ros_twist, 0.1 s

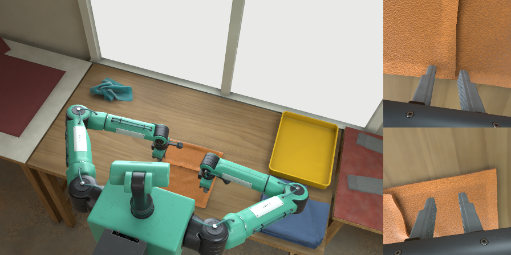R 424 -138 60, -1 0 -100, -100 1 1, 31. L 511 124 32, 0 0 -100, -100 1 0, 31. Base. Camera -481 -323 1780, 56 17 -81, 33 -94 3

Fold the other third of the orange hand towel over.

right_twist: {linear: {x: -0.031, y: -0.010, z: 0.005}, angular: {x: 0.00, y: 0.00, z: 0.00}}
right_gripper: {position: 0.031}
left_twist: {linear: {x: -0.062, y: 0.007, z: 0.063}, angular: {x: 0.00, y: 0.00, z: 0.00}}
left_gripper: {position: 0.031}
cmd_vel: {linear: {x: 0.000, y: 0.000}, angular: {z: 0.00}}
